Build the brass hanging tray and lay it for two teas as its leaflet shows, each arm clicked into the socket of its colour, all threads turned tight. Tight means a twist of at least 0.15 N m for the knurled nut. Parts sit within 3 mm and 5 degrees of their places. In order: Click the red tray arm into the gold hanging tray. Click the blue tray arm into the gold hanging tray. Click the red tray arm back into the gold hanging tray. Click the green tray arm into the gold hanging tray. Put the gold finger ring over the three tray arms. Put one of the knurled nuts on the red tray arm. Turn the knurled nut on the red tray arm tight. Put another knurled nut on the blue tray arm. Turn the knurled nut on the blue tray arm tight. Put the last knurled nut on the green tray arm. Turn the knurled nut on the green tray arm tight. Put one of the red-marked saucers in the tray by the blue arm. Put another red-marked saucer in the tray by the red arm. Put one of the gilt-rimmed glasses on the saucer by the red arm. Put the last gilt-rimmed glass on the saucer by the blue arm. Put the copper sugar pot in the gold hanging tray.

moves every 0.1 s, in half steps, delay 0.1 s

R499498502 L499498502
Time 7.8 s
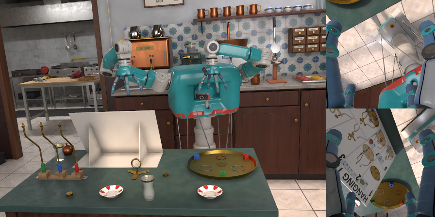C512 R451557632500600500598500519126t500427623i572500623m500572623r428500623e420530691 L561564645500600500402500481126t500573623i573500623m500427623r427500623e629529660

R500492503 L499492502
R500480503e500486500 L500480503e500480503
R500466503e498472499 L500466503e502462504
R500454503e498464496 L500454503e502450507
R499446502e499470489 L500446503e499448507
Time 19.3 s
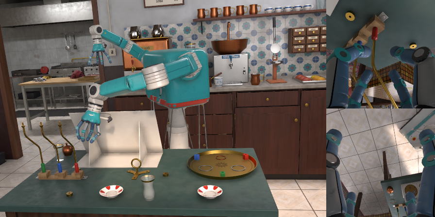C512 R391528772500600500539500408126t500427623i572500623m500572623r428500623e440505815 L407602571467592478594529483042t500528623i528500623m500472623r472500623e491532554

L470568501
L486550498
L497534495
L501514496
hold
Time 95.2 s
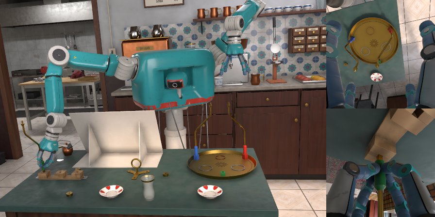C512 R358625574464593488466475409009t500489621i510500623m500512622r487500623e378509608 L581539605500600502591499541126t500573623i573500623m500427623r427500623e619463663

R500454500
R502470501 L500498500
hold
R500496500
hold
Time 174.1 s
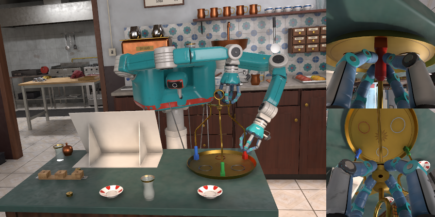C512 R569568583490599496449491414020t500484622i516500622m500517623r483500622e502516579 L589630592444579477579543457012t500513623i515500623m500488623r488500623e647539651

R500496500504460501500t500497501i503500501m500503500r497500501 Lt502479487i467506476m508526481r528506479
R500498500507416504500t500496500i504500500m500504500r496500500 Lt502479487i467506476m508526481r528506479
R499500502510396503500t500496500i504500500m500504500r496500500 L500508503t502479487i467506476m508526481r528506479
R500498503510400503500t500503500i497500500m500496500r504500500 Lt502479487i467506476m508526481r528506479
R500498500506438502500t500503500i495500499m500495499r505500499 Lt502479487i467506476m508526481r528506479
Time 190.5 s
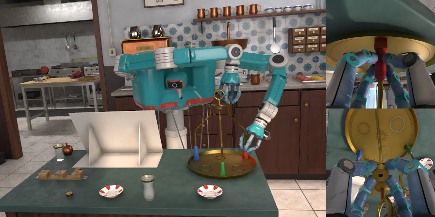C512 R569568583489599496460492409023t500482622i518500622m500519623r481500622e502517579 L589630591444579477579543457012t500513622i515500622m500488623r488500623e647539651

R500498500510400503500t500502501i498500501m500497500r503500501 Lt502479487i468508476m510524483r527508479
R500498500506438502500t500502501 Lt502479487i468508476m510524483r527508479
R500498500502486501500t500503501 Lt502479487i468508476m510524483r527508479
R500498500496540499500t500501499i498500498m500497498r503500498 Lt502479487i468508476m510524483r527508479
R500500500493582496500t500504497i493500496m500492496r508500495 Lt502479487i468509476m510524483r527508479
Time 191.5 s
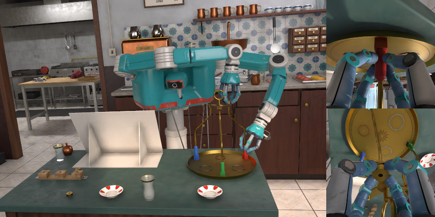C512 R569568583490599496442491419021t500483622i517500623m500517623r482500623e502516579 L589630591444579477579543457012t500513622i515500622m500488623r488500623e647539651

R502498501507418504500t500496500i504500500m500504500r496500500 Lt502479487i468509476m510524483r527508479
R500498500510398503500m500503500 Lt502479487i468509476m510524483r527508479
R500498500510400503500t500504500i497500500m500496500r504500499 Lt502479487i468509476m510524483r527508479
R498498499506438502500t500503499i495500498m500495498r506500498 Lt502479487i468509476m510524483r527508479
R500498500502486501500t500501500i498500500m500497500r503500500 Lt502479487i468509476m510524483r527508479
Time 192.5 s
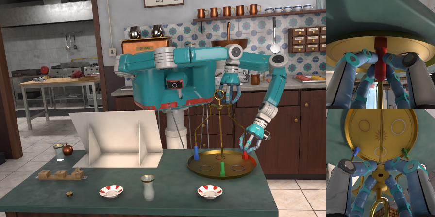C512 R569568583489599496457492410020t500483622i516500622m500517622r483500622e502516579 L589630591444579477579543457012t500513622i515500622m500488623r488500623e647539651

R502498501498516499500t500498501i502500501m500502501r498500501 Lt502479487i468509476m510524483r527508479
R502498501504458501500t500496500i503500500m500503500r497500500 Lt502479487i468509476m510524483r527508479
R500498500507416504500t500496500i504500500m500503500r496500500 Lt502479487i468509476m510524483r527508479
R500498500510398503500r497500500 Lt502479487i468509476m510524483r527508479
R499498502510400503500t500503501i497500501m500497501r504500501 Lt502479487i468509476m510524483r527508479
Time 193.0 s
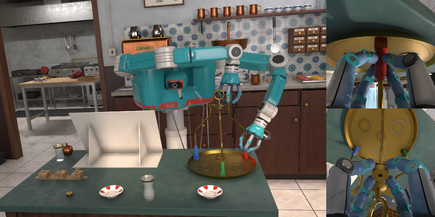C512 R569568583489599496478494403027t500480622i519500622m500520623r479500623e502516579 L589630591444579477579543457012t500513622i515500622m500488623r488500623e647539651

R500498500506438502500t500503501i497500501r504500501 Lt502479487i468509476m510524483r527508479
R500498500500486500500t500504500m500496500r505500500 Lt502479487i468509476m510524483r527508479
R500498500496540499500t500501499i497500498m500497498r504500498 Lt502479487i468509476m510524483r527508479
R500498500493582496500t500504498i493500497m500492496r508500496 Lt502479487i468509476m510524483r527508479
R502498501490604497500t500507496i489500494m500488494r512500494 Lt502479487i468509476m510524483r527508479
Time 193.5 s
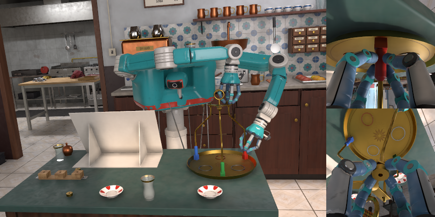C512 R568568583489599496494495400022t500482623i517500623m500518623r482500623e502516579 L589630591444579477579543457012t500513622i515500622m500488623r488500623e647539651

R502496501490600497500t500507497m500489495r511500495 Lt502479487i468509476m510524483r527508479
R502496501494564498500i490500495 Lt502479487i468509476m510524483r527508479
Rt500505498 Lt502479487i468509476m510524483r527508479
Lt502479488i468509476m510524483r527508480
Lt502479488i468509476m510524483r527508480
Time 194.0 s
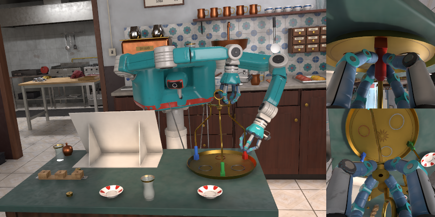C512 R569568583490599496441491420020t500484622i516500622m500517623r483500623e502516579 L589630591444579477579543457012t500513623i515500622m500488623r488500623e647539651

Rt500504499i493500497m500492497r508500497 Lt502479487i468509476m510524483r527508479
Rt500501499i498500499m500497499r503500499 Lt502479487i468509476m510524483r527508480
R502496501500492500500t500499500i501500500m500501500r499500500 Lt502479487i468509476m510524483r527508480
R502496501503456503500t500498500i502500500m500502500r498500500 Lt502479487i468509476m510524483r527508480
R500498500507416504500t500497500i503500500m500503500r497500500 Lt502479487i468509476m510524483r527508480
R500498500510398503500 Lt502479487i468509476m510524483r527508480
R500500500510402503500t500503501i497500501m500496500r503500500 Lt502479487i468509476m510524483r527508480
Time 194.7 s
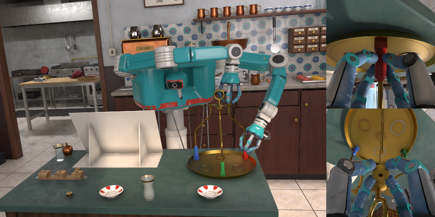C512 R569568584490599496478493403026t500481622i519500622m500520623r480500623e502516579 L589630591444579477579543457012t500513623i515500622m500488623r488500623e647539651

R500498500506438502500t500502500i496500499m500495498r505500498 Lt502479487i468509476m510524483r527508480
R500498500502484501500t500501501i498500501m500497500r503500500 Lt502479487i468509476m510524483r527508480
R500498500496540499500t500501499i498500499m500497499r503500499e498508499 Lt502479487i468509476m510524483r527508480
R500498500493584496500t500505498i493500497m500492497r508500497 Lt502479487i468509476m510524483r527508480
R502498501490602497500t500508496i489500494m500488494r512500494 Lt502479487i468509476m510524483r527508480
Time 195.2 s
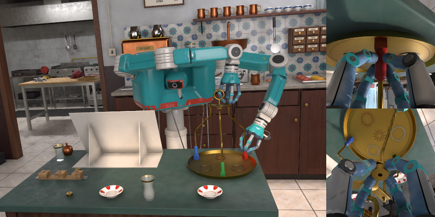C512 R569568583490599496494495400023t500482623i517500623m500518623r481500623e502517579 L589630591444579477579543457012t500513622i515500622m500488623r488500623e647539651

R500498500490600497500t500505497i492500496m500491496r509500496 Lt502479487i468509476m510524483r527508480
R502498501494562498500t500501499i498500499m500498499r502500499 Lt502479487i468509476m510524483r527508480
R502496501498514499500t500498501i502500501m500502501r498500501 Lt502479487i468509476m510524483r527508480
R502496501503460503500t500497501i503500501m500503501r496500501 Lt502479487i468509476m510524483r527508480
R500498500507418504500t500495501i504500501m500504500r496500501 Lt502479487i468509476m510524483r527508480
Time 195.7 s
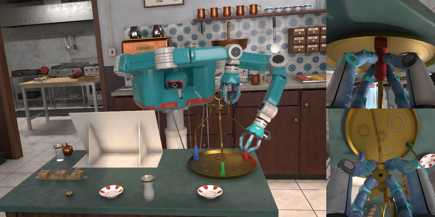C512 R569568583490599496446491416023t500482622i518500623m500519624r481500623e502516579 L589630591444579477579543457012t500513622i515500622m500488623r488500623e647539651

R500498500510398503500t500496500i504500500r496500500 Lt502479487i468509476m510524483r527508480
R500498500510400503500t500504500i497500500m500496500r505500500 Lt502479487i468509476m510524483r527508480
R500498500506438502500t500504499i494500498m500493498r507500498 Lt502479487i468509476m510524483r527508480
R499500502503486500500t500502500i497500500m500497500r504500500 Lt502479487i468509476m510524483r527508480
R500500500497540497500t500501499i498500499m500497498r503500498 Lt502479487i468509476m510524483r527508480
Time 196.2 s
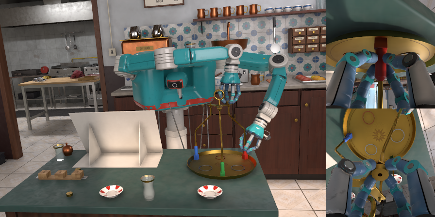C512 R569568583490599495514497401023t500482623i517500623m500518623r481500623e502517579 L589630591444579477579543457012t500513622i515500622m500488623r488500623e647539651

R500498500491582498500t500504498i494500497m500492496r508500496 Lt502479487i468509476m510524483r527508480
R502498501488602498500t500508497i489500495m500488494r513500494 Lt502479487i468509476m510524483r527508480
R502498501490600497500t500505498i492500496m500491496r509500496 Lt502479487i468509476m510524483r527508480
R502496501494564498500t500501499i498500499m500498499r502500499 Lt502479487i468509476m510524483r527508480
R499496502498516499500t500498501i502500501m500501501r498500501 Lt502479487i468509476m510524483r527508480
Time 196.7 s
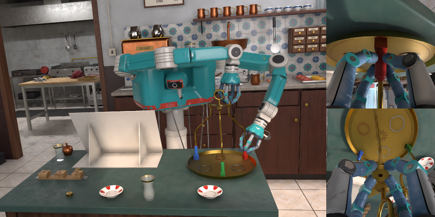C512 R569568583490599496444491418021t500483622i516500622m500517623r482500623e502516579 L589630591444579477579543457012t500513622i515500622m500488623r488500623e647539651

R500498503504460501500t500496500i503500500m500503500r497500500 Lt502479487i468509476m510524483r527508480
R502498501509416502500t500496500i504500500m500503500r496500500 Lt502479487i468509476m510524483r527508480
R500498500510396503500i503500500r497500500 Lt502479487i468509476m510524483r527508480
R500498500510400503500t500503501i497500501m500496500r504500500 Lt502479487i468509476m510524483r527508480
R500498500506438502500t500503501r504500500 Lt502479487i468509476m510524483r527508480
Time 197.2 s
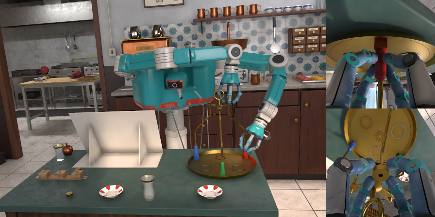C512 R569568584490599496497496400029t500479622i520500623m500521623r478500623e502517579 L589630591444579477579543457012t500513622i515500622m500488623r488500623e647539651

R500498500502486501500t500503501r505500500 Lt502479487i468509476m510524483r527508480
R500498500496540499500t500500499i498500499m500498499r502500499 Lt502479487i468509476m510524483r527508480
R500498500491582498500t500504498i493500496m500492496r507500497 Lt502479487i468509476m510524483r527508480
R500498500490604497500t500508496i486500493m500486493r513500493 Lt502479487i468509476m510524483r527508480
R502498501490600497500t500509496i485500492m500484492r515500492 Lt502479487i468509476m510524483r527508480
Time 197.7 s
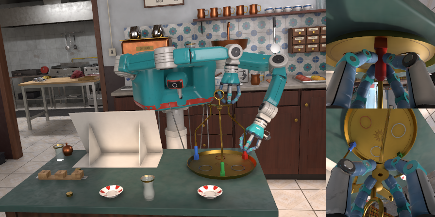C512 R569568583490599496475493403021t500483622i516500623m500517623r483500623e502516579 L589630591444579477579543457012t500513622i515500622m500488623r488500623e647539651

R502498501494562498500t500505497i490500495m500490495r510500495 Lt502479487i468509476m510524483r527508480
R500496503498514499500t500498500i500500499m500499499r501500499 Lt502479487i468509476m510524483r527508480
R500496503504460501500t500494502i507500501m500506501r495500501 Lt502479487i468509476m510524483r527508480
R502498501507418504500t500493502i507500501m500507501r494500501 Lt502479487i468509476m510524483r527508480
R502498501510398503500i507500500r494500501 Lt502479487i468509476m510524483r527508480
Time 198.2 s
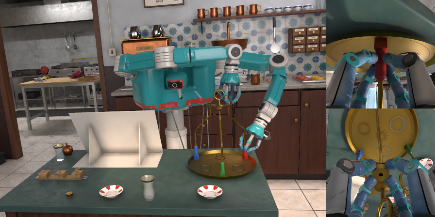C512 R569568584490599496460492409026t500480623i519500623m500519623r481500622e502516579 L589630591444579477579543457012t500513622i515500622m500488623r488500623e647539651

R500498500510400503500t500504500i497500500m500496500r503500500 Lt502479487i468509476m510524483r527508480
R498498499506438502500m500495500r504500500 Lt502479487i468509476m510524483r527508480
R500498500502486501500t500506500i496500500m500494500 Lt502479487i468509476m510524483r527508480
R500498500496540499500t500502500i498500500m500498500 Lt502479487i468509476m510524483r527508480
R500498500491582498500t500504498i495500498m500493497r506500498 Lt502479487i468509476m510524483r527508480
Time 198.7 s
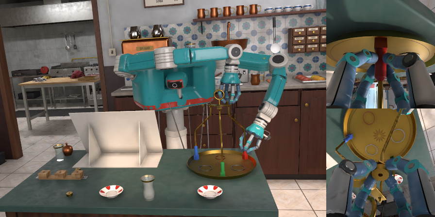C512 R569568584489599496509497400022t500483623i518500623m500518624r481500623e502516579 L589630591444579477579543457012t500513622i515500622m500488623r488500623e647539651

R500498500490602497500t500507496i489500495m500488494r511500495 Lt502479487i468509476m510524483r527508480
R502498501490600497500i491500496m500489495r509500496e500504500 Lt502479487i468509476m510524483r527508480
R502496501494564498500t500507497i491500496m500489495r510500496 Lt502479487i468509476m510524483r527508480
R502496501498524499500r509500496 Lt502479487i468509476m510524483r527508480
L500506503t502479487i468509476m510524483r527508480
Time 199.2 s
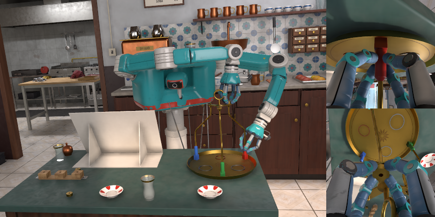C512 R569568584490599497441491420019t500484622i516500622m500517623r484500622e502517579 L589630591444579477579543457012t500513622i515500622m500488623r488500623e647539651

Lt502479487i468509476m510524483r527508480
Rt500505498i493500497m500491496r507500497 Lt502479487i468509476m510524483r527508480
Rt500502499i498500499m500497499r502500499 L500508503t502479487i468509476m510524483r527508480
R502496501500492500500t500499500i501500500m500501500r499500500 Lt502479487i468509476m510524483r527508480
R502498501503456503500t500498500i502500500m500502500r498500500 Lt502479487i468509476m510524483r527508480
R500498500507416504500t500497500i503500500m500503500r497500500 Lt502479487i468509476m510524483r527508480
R500498500510398503500t500496500i504500500m500503500r497500500 Lt502479487i468509476m510524483r527508480
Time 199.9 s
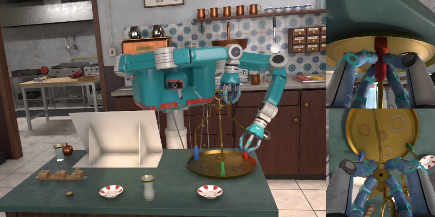C512 R569568584490599496452492413022t500483623i518500622m500519624r482500623e502517579 L589630591444579477579543457012t500513622i515500622m500488623r488500623e647539651

R500498500510400503500t500502501i497500501m500496500r503500501 Lt502479487i468509476m510524483r527508480
R500498500506438502500t500503499i496500499m500494498r504500499 Lt502479487i468509476m510524483r527508480
R500500500503486500500t500502500i498500500m500496499r502500500 Lt502479487i468509476m510524483r527508480
R500500500497540497500t500502499i498500499m500496498r503500498 Lt502479487i468509476m510524483r527508480
R500498500491582498500t500505498i494500498m500492497r508500497 Lt502479487i468509476m510524483r527508480
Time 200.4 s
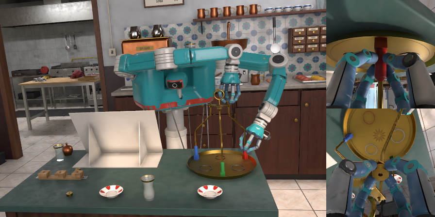C512 R569568584490599496513497401022t500483623i517500622m500518623r482500623e502517579 L589630591444579477579543457012t500513622i515500622m500488623r488500623e647539651

R500498500488604498500t500508497i490500496m500488495r512500495 Lt502479487i468509476m510524483r527508480
R502498501490600497500t500505498i493500497m500491497r508500497 Lt502479487i468509476m510524483r527508480
R502498501494562498500t500501499i498500499m500498499r502500499 Lt502479487i468509477m510524483r527508480
R500498500498514499500t500498500i502500500m500501500r498500500 Lt502479487i468509477m510524483r527508480
R502498501504460501500t500497500i503500500m500503499r497500500 Lt502479487i468509476m510524483r527508480
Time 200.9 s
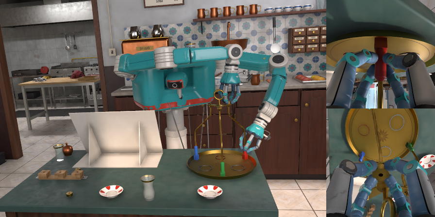C512 R569568583490599496442491419020t500484622i516500622m500517623r483500623e502516579 L589630591444579477579543457012t500513622i515500622m500488623r488500623e647539651

R502498501507418504500t500496500i504500500m500504499r496500500 Lt502479487i468509476m510524483r527508480
R500498500510398503500t500496500m500503500r496500500 Lt502479487i468509476m510524483r527508480
R500498500510400503500t500503501i497500501m500496501r503500501 Lt502479487i468509477m510524483r527508480
R500498500506438502500t500503501i497500501m500496501r504500501 Lt502479487i468509477m510524483r527508480
R500498500502486501500t500504500i496500500m500495500 Lt502479487i468509476m510524483r527508480
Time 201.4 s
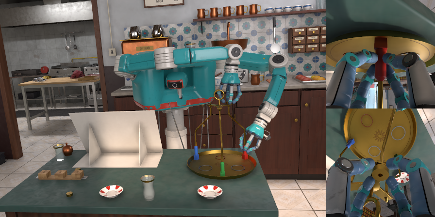C512 R569568583490599496505496400028t500480623i520500623m500521623r479500623e502517579 L589630591444579477579543457012t500513622i515500622m500488623r488500623e647539651

R500498500496540499500m500496499r503500499 Lt502479487i468509476m510524483r527508480
R500498500491582498500t500505497i493500496m500492496r508500496 Lt502479487i468509476m510524483r527508480
R500498500490602497500t500508496i489500494m500487494r512500494 Lt502479487i468509477m510524483r527508480
R502498501490600497500t500506497i492500496m500491495r508500496 Lt502479487i468509477m510524483r527508480
R502496501494564498500t500501500i498500500m500497499r502500500 Lt502479487i468509477m510524483r527508480
